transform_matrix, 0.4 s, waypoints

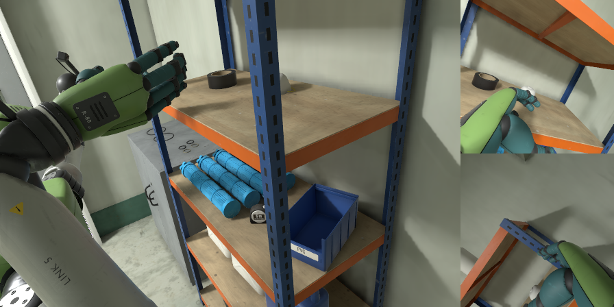R 322 -218 660, 43 89 14, 88 -45 12, 96, tips 15 -12 123, 21 106 124, 4 106 125, -13 107 122, -28 104 102. L 343 243 541, 47 -82 -32, -87 -38 -31, 72, tips 15 -3 125, 24 -90 125, 6 -91 125, -10 -40 66, -21 -39 60. Camera 286 -677 717, 28 85 -44, 91 -38 -14
right matrix: -0.169 0.885 0.435 0.322 -0.078 -0.452 0.889 -0.218 0.983 0.116 0.145 0.660; gripper: 0.096; thumb: 0.015 -0.012 0.123; index: 0.021 0.106 0.124; middle: 0.004 0.106 0.125; ring: -0.013 0.107 0.122; little: -0.028 0.104 0.102
left matrix: -0.130 -0.871 0.474 0.343 -0.424 -0.384 -0.820 0.243 0.896 -0.308 -0.320 0.541; gripper: 0.072; thumb: 0.015 -0.003 0.125; index: 0.024 -0.090 0.125; middle: 0.006 -0.091 0.125; ring: -0.010 -0.040 0.066; little: -0.021 -0.039 0.060

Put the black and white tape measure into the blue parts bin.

right matrix: -0.169 0.885 0.435 0.322 -0.077 -0.452 0.889 -0.218 0.983 0.117 0.145 0.660
left matrix: -0.356 -0.878 0.319 0.360 -0.648 -0.013 -0.761 0.196 0.673 -0.478 -0.565 0.458; gripper: 0.073; thumb: 0.015 -0.002 0.124
